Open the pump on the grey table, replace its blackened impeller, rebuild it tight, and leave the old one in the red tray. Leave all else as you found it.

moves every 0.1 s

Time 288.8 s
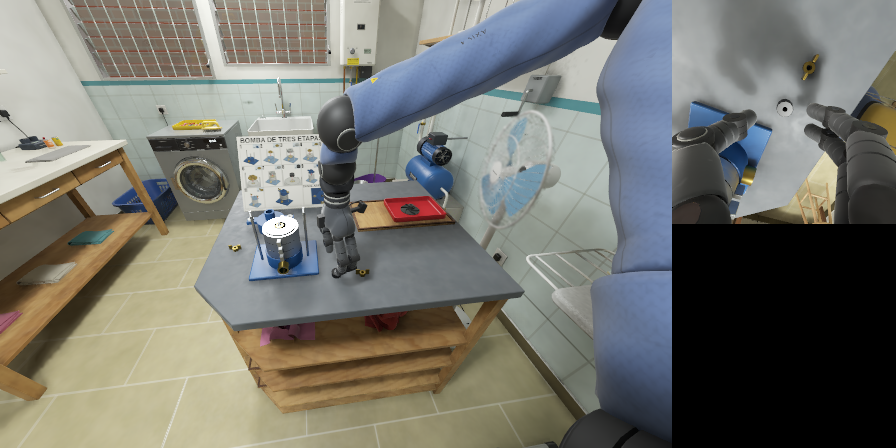C536 R501614362500600500544500410061t500454676i515537678m485538678e600481351 E488536

R499509498t500512500i500488500m500487500
R499508499t500512500i500495500m500494500
R499508499t500512500i500495500m500494500
R499508499t500502499i500496499m500497499
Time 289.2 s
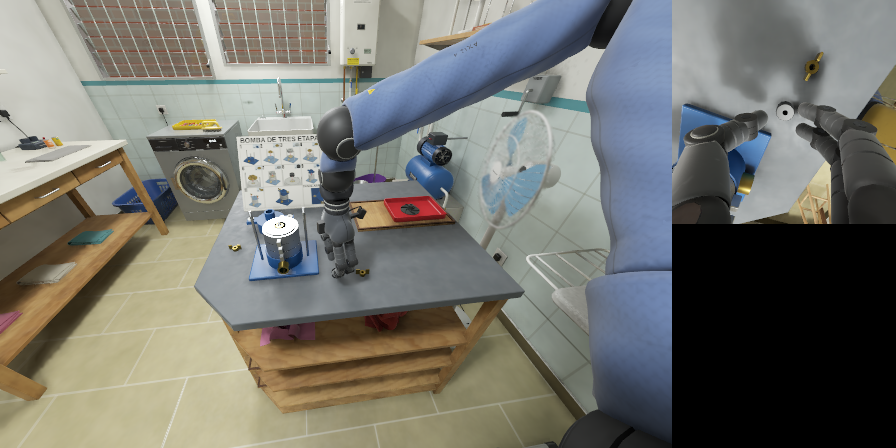C536 R501618362500600500544500410036t500469677i515527678m485527678e599483353 E488536

R499509499t500507498i500491498m500491498
R499509499t500502500i500498500m500498500
R500508499t500510498i500495498m500494498
R500507499t500500501i500503501m500503501
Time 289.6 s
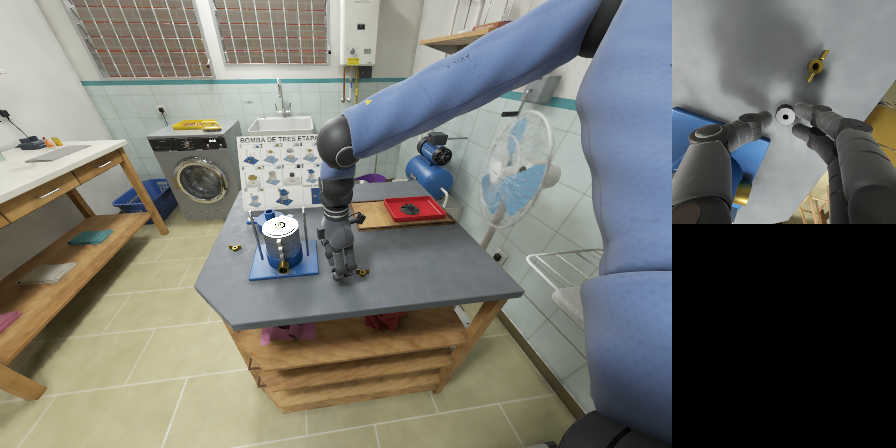C536 R501622362500600500544500410026t500473676i515522677m485522677e598486355 E488536

R500506499t500499501i500503501
R499504499
hold
hold
